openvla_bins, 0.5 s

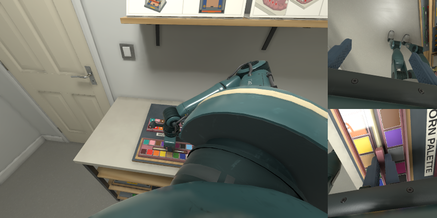R 30 188 605, 0 76 65, 14 -65 75, 11. L -466 281 32, 0 75 66, 62 -52 59, 110. Base. Head -52 41. Camera 590, 0 -75 -66

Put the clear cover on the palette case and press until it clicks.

128 130 129 128 128 128 105 128 128 128 128 128 128 255 128 128 128 128 128
